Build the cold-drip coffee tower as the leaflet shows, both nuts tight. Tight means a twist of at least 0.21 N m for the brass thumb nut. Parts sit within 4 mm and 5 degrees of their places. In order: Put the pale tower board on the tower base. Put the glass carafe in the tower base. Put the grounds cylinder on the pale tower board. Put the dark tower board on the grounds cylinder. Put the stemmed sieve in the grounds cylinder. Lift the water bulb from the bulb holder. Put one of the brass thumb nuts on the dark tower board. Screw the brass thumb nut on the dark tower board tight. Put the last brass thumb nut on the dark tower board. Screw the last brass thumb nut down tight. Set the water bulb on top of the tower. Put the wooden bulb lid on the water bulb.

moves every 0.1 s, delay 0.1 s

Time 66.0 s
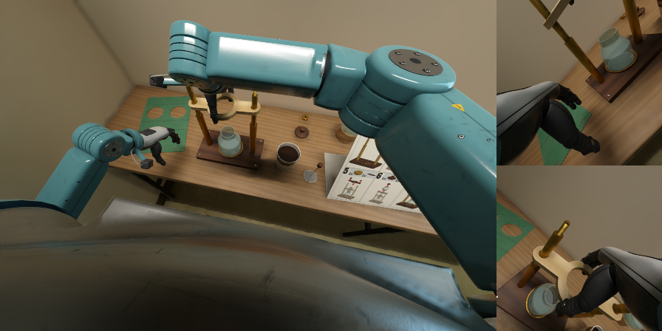C564 R479587343500600497523503597078t521502625i524597625m504592626e544539300 L429623329500600500468500405077t515499625i521408625m504408626e388589244

R503499502496501501500
R503499501497501501500
R503499501498501500500
hold
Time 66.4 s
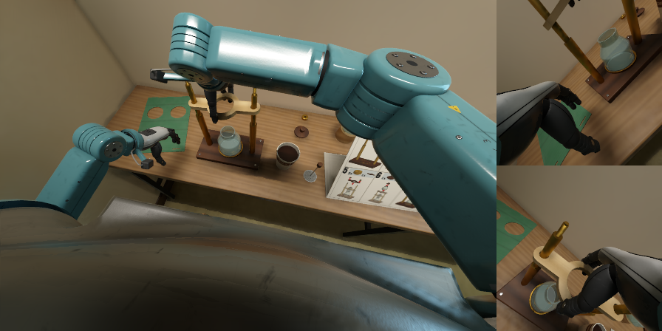C564 R478587344498600492524509597078t520502625i523597625m503592626e543540300 L429623329500600500468500405077t515499625i521408625m504408626e388589244

hold
R504500502t498525499i498482501m501495499
R503500503500500500500t499508501i499494501m500498500
R500500504501500502500t500499500i500501500m500501500
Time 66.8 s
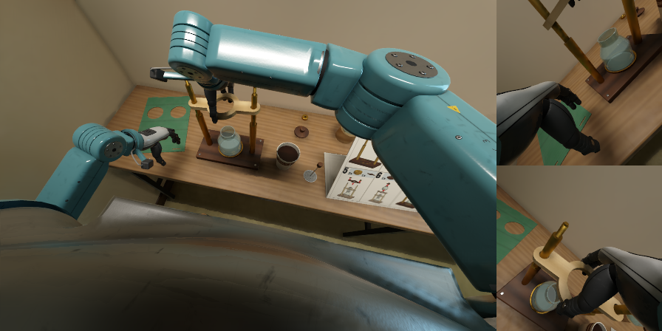C564 R478587344498600491524509597079t520501625i523596625m503591625e543540301 L429623329500600500468500405077t515499625i521408625m504408626e388589244

R495500504503500504500i500502500m500502500
R487501504505500507500t501501500i500503500m500503500e499501500
R481502505506500509500t501500500i500503500m500503500
R478503505507500510500t500496500i500505500m500508500
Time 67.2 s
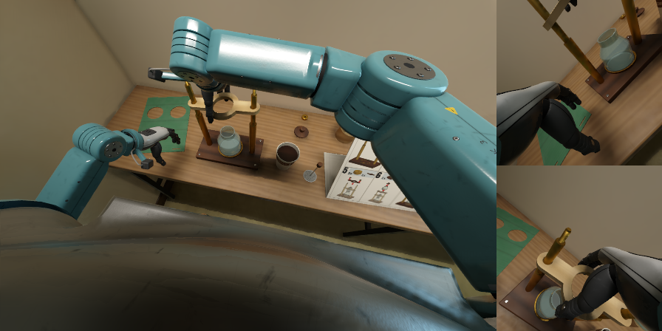C564 R473588346489599497523505597083t520499625i523600625m503594626e543541300 L429623329500600500468500405077t515499625i521408625m504408626e388589244

R478503504506500510500t498490499i499506499m501512500
R483502503505500509500t497491499
R488501502504500506500t497494499
R495501501502500503500t498498499
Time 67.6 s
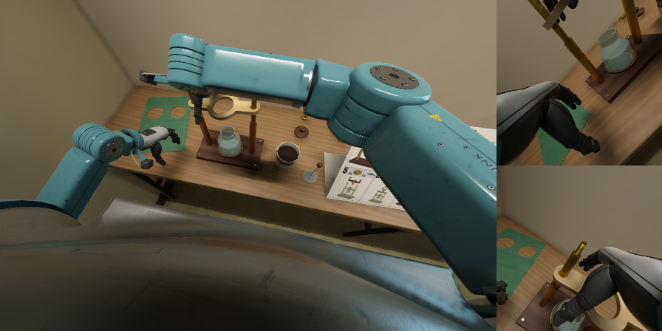C564 R465589348478597505523500597096t517489624i522604625m504606626e541544300 L429623329500600500468500405077t515499625i521408625m504408626e388589244

R498500501t498499500
hold
hold
hold
